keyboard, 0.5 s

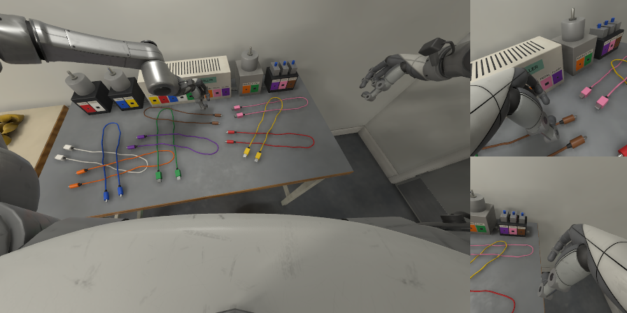R 393 334 405, -33 94 8, 26 0 97, 13, tips 16 30 122, 18 71 124, 7 47 80, -11 43 72. L -119 487 516, 40 91 -5, -12 0 -99, 13, tips 16 -30 122, 18 -71 123, 7 -47 80, -11 -43 72. Base. Head 0 62. Camera 1384, 0 88 47, 100 0 0

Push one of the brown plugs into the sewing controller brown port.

R> x1 L> d33 f48 s2
